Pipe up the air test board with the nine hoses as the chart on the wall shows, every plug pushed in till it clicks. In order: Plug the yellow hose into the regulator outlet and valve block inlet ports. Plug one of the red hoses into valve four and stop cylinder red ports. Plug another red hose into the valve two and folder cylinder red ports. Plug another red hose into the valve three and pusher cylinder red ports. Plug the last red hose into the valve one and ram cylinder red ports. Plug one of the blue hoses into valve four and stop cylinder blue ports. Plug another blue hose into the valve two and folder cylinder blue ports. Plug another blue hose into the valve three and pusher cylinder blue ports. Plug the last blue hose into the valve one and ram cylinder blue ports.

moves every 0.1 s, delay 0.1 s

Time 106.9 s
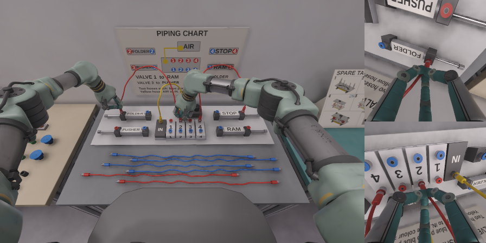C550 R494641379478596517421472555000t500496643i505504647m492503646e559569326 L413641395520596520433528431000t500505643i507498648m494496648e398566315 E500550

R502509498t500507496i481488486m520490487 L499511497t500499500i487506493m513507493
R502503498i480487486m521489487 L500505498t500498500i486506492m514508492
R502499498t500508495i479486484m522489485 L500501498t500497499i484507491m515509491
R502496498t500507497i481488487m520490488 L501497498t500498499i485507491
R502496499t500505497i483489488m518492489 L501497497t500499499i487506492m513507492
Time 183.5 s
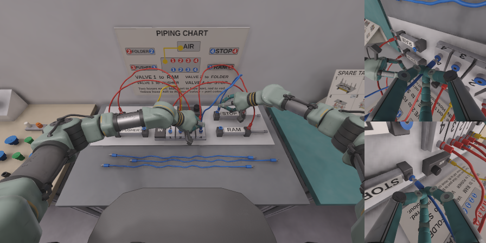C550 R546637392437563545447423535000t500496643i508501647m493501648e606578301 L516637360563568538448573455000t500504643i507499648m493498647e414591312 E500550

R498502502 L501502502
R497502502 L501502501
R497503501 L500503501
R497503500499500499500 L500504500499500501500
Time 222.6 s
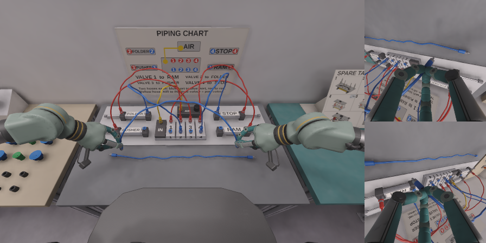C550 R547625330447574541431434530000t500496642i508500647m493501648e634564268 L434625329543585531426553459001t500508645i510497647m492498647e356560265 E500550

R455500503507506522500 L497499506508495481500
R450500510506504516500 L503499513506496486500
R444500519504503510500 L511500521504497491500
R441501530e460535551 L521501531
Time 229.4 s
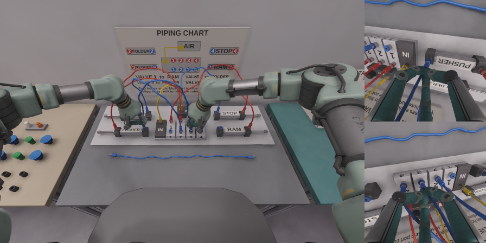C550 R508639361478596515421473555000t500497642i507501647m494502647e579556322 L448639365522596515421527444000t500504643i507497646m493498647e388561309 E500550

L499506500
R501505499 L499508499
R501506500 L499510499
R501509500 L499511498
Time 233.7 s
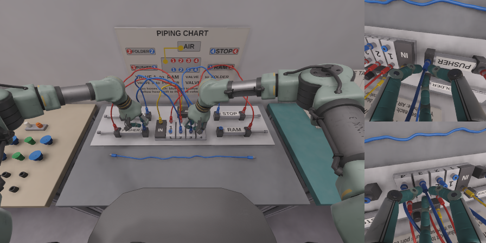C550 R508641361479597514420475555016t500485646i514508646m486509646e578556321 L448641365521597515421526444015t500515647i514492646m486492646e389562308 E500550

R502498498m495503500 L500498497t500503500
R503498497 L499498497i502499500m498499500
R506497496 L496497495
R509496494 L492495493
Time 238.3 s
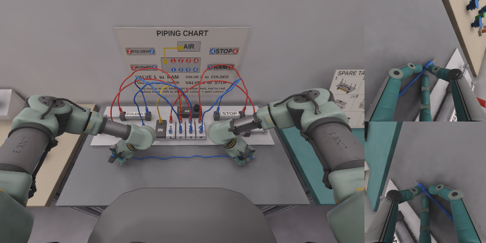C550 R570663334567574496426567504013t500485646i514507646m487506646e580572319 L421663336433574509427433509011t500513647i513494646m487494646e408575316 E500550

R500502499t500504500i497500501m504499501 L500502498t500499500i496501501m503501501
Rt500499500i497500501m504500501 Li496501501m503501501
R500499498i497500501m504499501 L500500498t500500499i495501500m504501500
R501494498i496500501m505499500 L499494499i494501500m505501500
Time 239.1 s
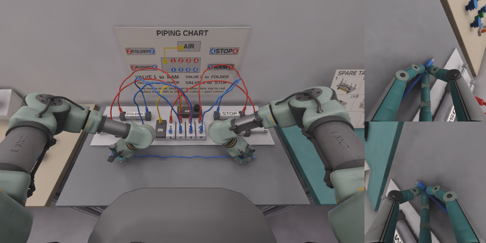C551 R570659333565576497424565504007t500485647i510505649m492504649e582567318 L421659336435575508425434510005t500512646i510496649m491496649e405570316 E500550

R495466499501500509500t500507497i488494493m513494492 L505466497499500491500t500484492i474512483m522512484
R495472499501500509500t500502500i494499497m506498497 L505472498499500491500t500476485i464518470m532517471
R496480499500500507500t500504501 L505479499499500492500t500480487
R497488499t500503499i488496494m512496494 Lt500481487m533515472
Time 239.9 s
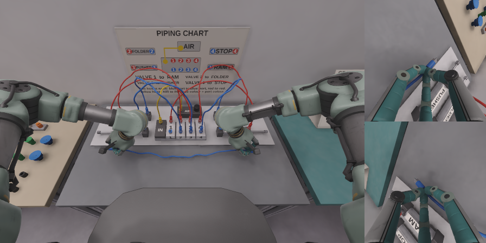C550 R567647333555583497417555504001t500490645i508501648m492501649e590558317 L424647335445583507417445511000t500505643i507499647m493499647e398561314 E500550

Rt500505498i485495492m516495492
Rt500506497i484494491m517494490
Ri483494490m518494490
Rt500507496i482493489m519493489
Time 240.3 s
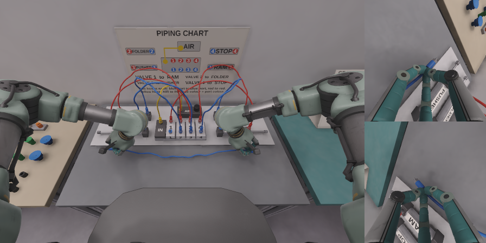C550 R567647333555583497417555504001t500490645i508501648m493500649e590558317 L424647335445583507417445511000t500505643i507499647m493499647e398561315 E500550

Rt500508496i481493488m520492488
Rt500509496i480492488m521492487
Rt500509495i479492487m522492486
Rt500509495i477492486m523491485
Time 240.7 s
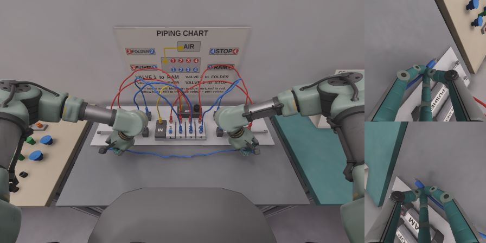C550 R567647333555583497417555504000t500492645i508500648m493499648e590558317 L424647335445583507417445511000t500505643i507499647m493499647e398561315 E500550

R501498499t500510495i476491485m525491484 L500498499
R501495499501501503500t500510494i476490484m526490483 L500495499501499497500
R501490499502502507500t500511494i475490483m527490482 L499490499502497493500
R502483499504504512500t500512493i474489481m528489480 L499484498503495488500
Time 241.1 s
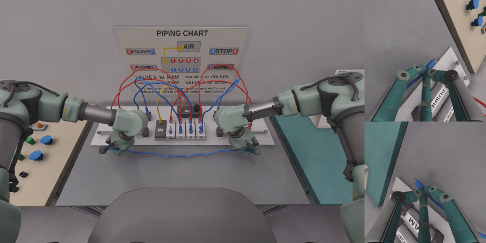C550 R567647333554584497416554505000t500493644i508500648m493499648e592557316 L424647335446584507417446510000t500505643i507499647m493499647e397561314 E500550

R502478498506505516500i473489480m529488479 L499478497504493483500
R504474497507506519500t500513492i472488479m530488478 L501475496505492480500
R504473496507507521500i471488478m530487477 L503473495506491479500
R505472494507507521500t500514491i470487477m531487476 L506473493506491479500
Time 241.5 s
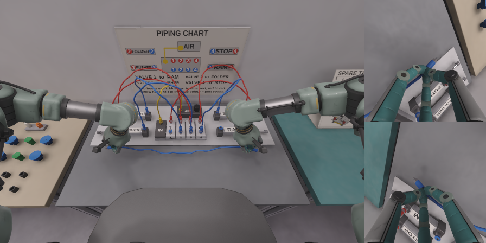C550 R568642333541591500409541511000t500493644i508500648m493499648e601554310 L424642335460591507409459503000t500505643i507499647m493499647e388558308 E500550

R505473494507506521500t500515491i469487476m532486475 L508473492505491478500
R506473493508506520500t500515490i468486475m533486474 L510474491505491478500
R505475493508506520500t500516490i468486474m534485473 L512475490505491478500
R504476493508506520500t500517489i467485472m535485471 L515477490505491479500
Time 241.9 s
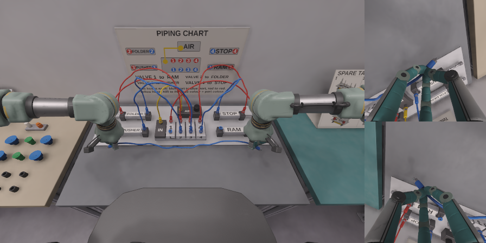C550 R569632332515599507403514522000t500494644i507500648m493499648e619551294 L427633333485598511402486489000t500504643i507499647m493499647e374555296 E500550

R502479493507506521500i466485471m535484470 L516480490505491479500
R501483494507506521500t500518488i465484470m536484469 L518484491505491479500
R500487495507507521500i465484469m537484468 L519488492505491478500
R499491496507507521500t500519487i464484468m538483467 L521491494505491478500
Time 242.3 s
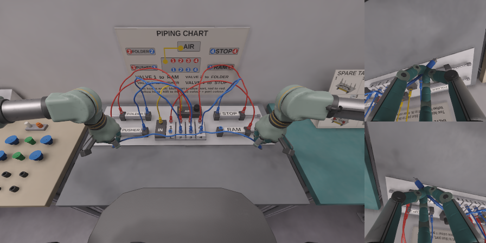C550 R569626330493599515405489529000t500494644i507500648m493499648e629552280 L434627330507598516403511479000t500504643i507499647m493498647e367555288 E500550

R498494497507506520500t500520486i463483466m538483465 L522495496506491478500
R497497497508506520500i462483465m539482464 L523497497506491478500
R496498498508506520500t500521485i462482464m540482462 L523498498506491478500
R495499498508506521500i461482463 L524499498505491478500
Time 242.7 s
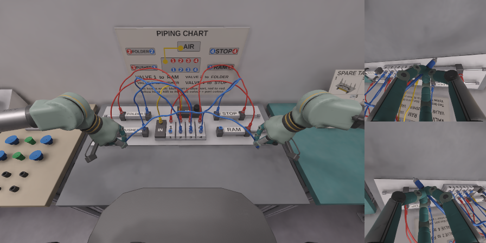C550 R567624330474594522411468533000t500494643i507500648m493499648e634554271 L441625329527594523410533472000t500504643i507499647m493498647e364559283 E500550

R494499498508506521500 L524499498505491478500
R493500498508506521500 L525500498505491478500
R493500498508506521500 L526500499506492478500
R492500500507506521500 L527500500506492479500
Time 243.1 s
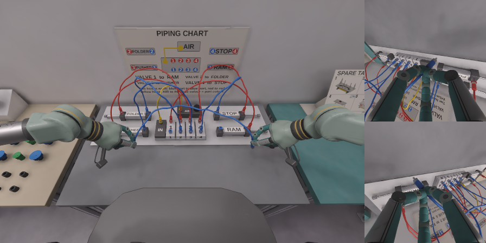C550 R565624330455583533424445535000t500495643i507500648m493499648e638557261 L449625330546583532424555465000t500504643i507499647m493498647e361564278 E500550

R491500502507507520500 L528500502506492479500
R485500510506506516500 L534500509505493483500
R479500519505504512500 L541500518503495487500
R470501531 L547501530502497493500
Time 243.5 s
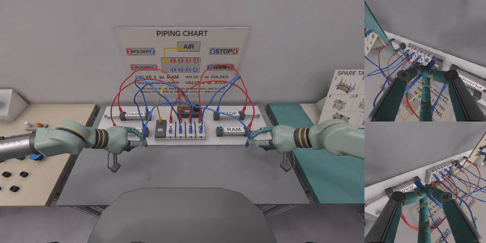C550 R562624331441569543441427535000t500495643i507500648m493499648e639559256 L459625331560568541442573463000t500504643i507499647m493498647e362572276 E500550

R465504540 L548504539
R466509548 L542509545
R472513553 L532513547
R482515552 L518516542
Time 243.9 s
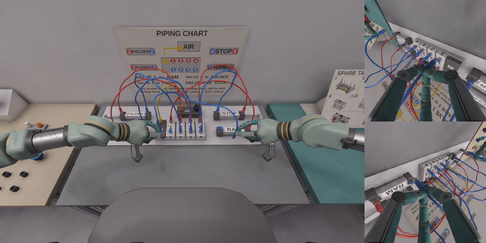C550 R551626343438564545446423534000t500495643i507500648m493499648e634564269 L474626343563564544448577463000t500504643i507499647m493498647e373581289 E500550

R490515546e476511539 L508515535
R496512535e481510528 L501513526
R498509525e485507521 L500509519
R499505514 L499505511
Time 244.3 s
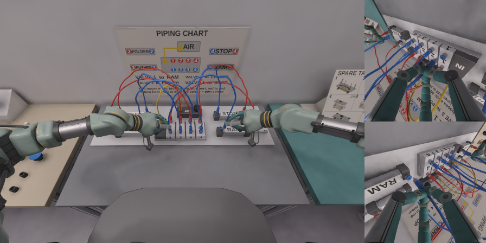C550 R547632360438564545446423534000t500495643i507500648m493499648e625569283 L479633356563564544448577463000t500504643i507499647m493498647e382583296 E500550

L500501505
hold
hold
R499498499
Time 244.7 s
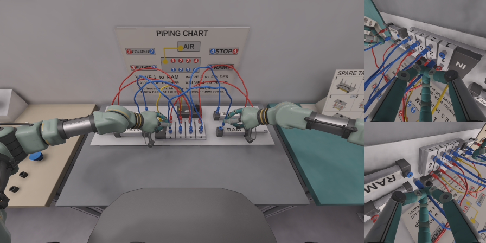C550 R547633363438564545446423534000t500495643i507500648m493499648e624569285 L479634359563564544448577463000t500504643i507499647m493498647e382583297 E500550

hold
hold
hold
R499498499 L499499499
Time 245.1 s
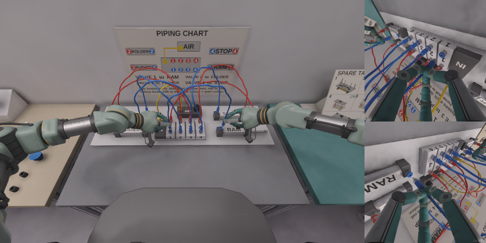C550 R547633363438564545446423534000t500495643i507500648m493499648e624569285 L479634359563564544448577463000t500504643i507499647m493498647e383583297 E500550

hold
hold
L499499498
hold
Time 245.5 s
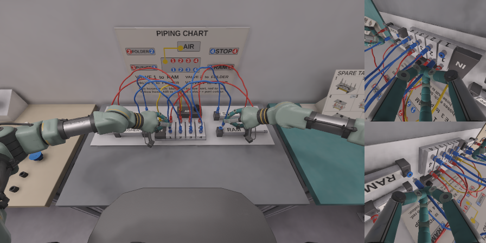C550 R547633364438564545446423534000t500495643i507500648m493499648e624569285 L479634359563564544448577463000t500504643i507499647m493498647e382583297 E500550

hold
hold
hold
hold
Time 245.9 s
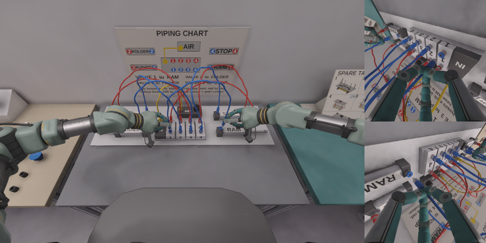C550 R547633364438564545446423534000t500495643i507500648m493499648e624569285 L479634359563564544448577463000t500504643i507499647m493498647e382583297 E500550

hold
hold
hold
hold
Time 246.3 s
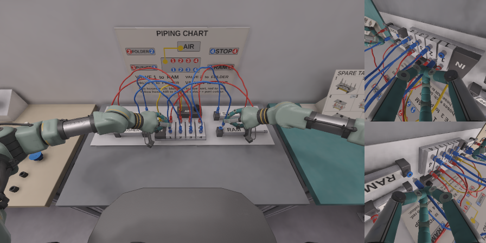C550 R547633364438564545446423534000t500495643i507500648m493499648e624569285 L479634359563564544448577463000t500504643i507499647m493498647e382583297 E500550

hold
hold
hold
R499502498 L498503499498500501500
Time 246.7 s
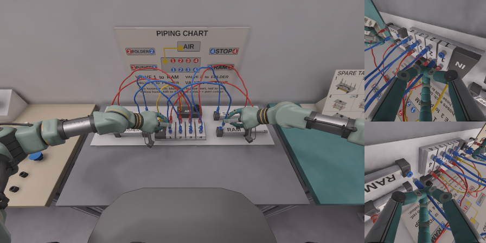C550 R547633363438564545446423534000t500495643i507500648m493499648e624569285 L479634359563564544448577463000t500504643i507499647m493498647e382583297 E500550

R500506497 L497507499497500502500
R499509499500500499500 L498509501495500503500
R498508501500500498500 L500508503495500503500
R497505503 L502505504
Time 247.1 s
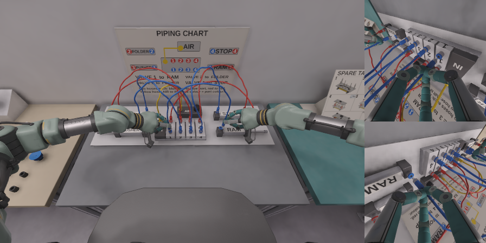C550 R547635363438564545445423534000t500495643i507500648m493499648e623570286 L478636359561567542446574460000t500504643i507499647m493498647e384582299 E500550

R497504504 L502504504
R497503503 L502503503
R496503503 L501503502
R497502502500501500500 L501503502
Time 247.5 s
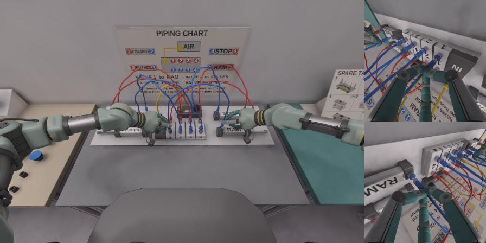C550 R546637365439565545444424534000t500495643i507500648m493499648e622571287 L479638361561569540445573458000t500504643i507499647m493498647e385582300 E500550

R497502503 L501503502
R498502501 L501503501
R498503500499500499500 L500504500499500501500
R498502499496500495500 L501503499495500507500
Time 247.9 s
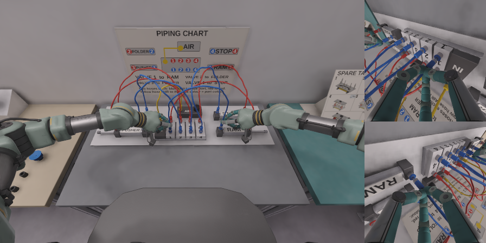C550 R546638366439565546445424535000t500495643i507500648m493499648e621572288 L480639362561569540445573458000t500504643i507499647m493498647e386582301 E500550

R498501499492500490500 L501502499492500513500e518478523
R497500500488500485500 L502501499489501519500
R498500500487500483500 L501501499487501521500t500481486
R498500499486500483500 L501501499486501522500
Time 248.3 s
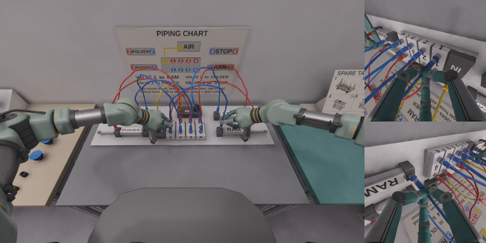C550 R545639367445572541439431539000t500495643i507500648m493500648e619569292 L480639362553577535438564454000t500503642i507499647m493497647e390577306 E500550

R499501499486501483500 L501501498486500522500
R499501498486501483500e473479530 L501502498486500522500
R499502498486501482500 L501502497487500521500
R499502498486500482500 L500503498491500515500
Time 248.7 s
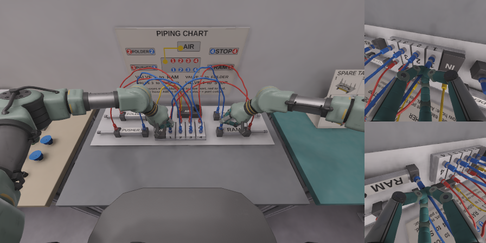C550 R545639366459586529429450549000t500496642i507501648m493500648e613562300 L480639362534591523426540447000t500503642i507498647m494497647e401566316 E500550

R499503499487500483500 L499503498495500509500
R499503498490500487500
hold
R500503497
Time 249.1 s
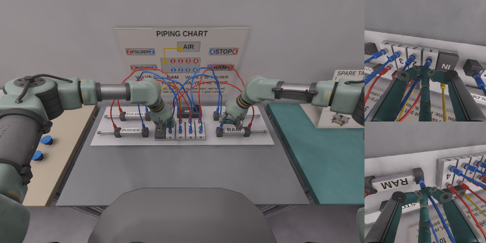C550 R545639366476596516421471555000t500496642i507501648m494501648e603555309 L480639361522596516421527444000t500503642i507498647m494497647e408562319 E500550

hold
hold
hold
hold
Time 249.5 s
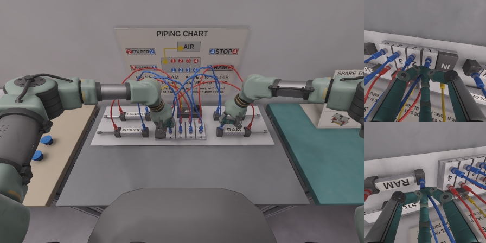C550 R545639366478596515421473555000t500496642i507501648m494500648e602555310 L480639361521596516421526444000t500503642i507498647m494497647e408562320 E500550

L497505499
L497506499
R498503499 L497508499
R497505499 L497510499
